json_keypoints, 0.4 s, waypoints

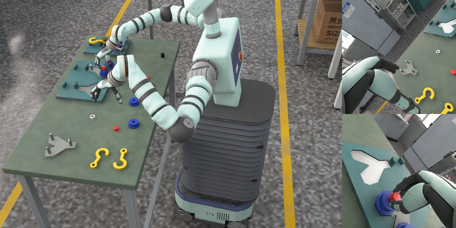R 641 -57 869, 1 8 -100, 87 49 5, 14, tips 12 27 104, 18 54 105, 3 53 105. L 392 427 1088, 0 0 -100, -100 0 0, 81, tips 13 10 103, 18 -89 104, 3 -89 105. Base. Camera -159 1465 2022, 21 -72 -66, -96 -26 -2
{"right": {"points": [639.9, -66.4, 989.1, 626.1, -64.9, 868.6, 655.9, -48.1, 870.3], "thumb": [12.2, 26.7, 104.2], "index": [18.3, 53.7, 105.2], "middle": [2.8, 53.4, 104.6]}, "left": {"points": [392.2, 427.2, 1207.9, 341.8, 427.2, 1088.0, 442.4, 427.1, 1087.9], "thumb": [12.7, 10.3, 103.3], "index": [17.8, -89.0, 104.3], "middle": [3.5, -89.5, 105.3]}, "base": [0.0, 0.0, 0.000]}

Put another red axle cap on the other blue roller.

{"right": {"points": [639.8, -66.2, 980.7, 624.9, -65.4, 860.3, 656.6, -47.6, 862.0], "thumb": [12.1, 25.1, 104.3], "index": [18.1, 55.2, 105.2], "middle": [3.1, 54.8, 104.6]}, "left": {"points": [392.3, 427.7, 1207.6, 341.9, 427.8, 1087.6, 442.5, 427.7, 1087.5]}, "base": [0.1, 0.8, 0.000]}
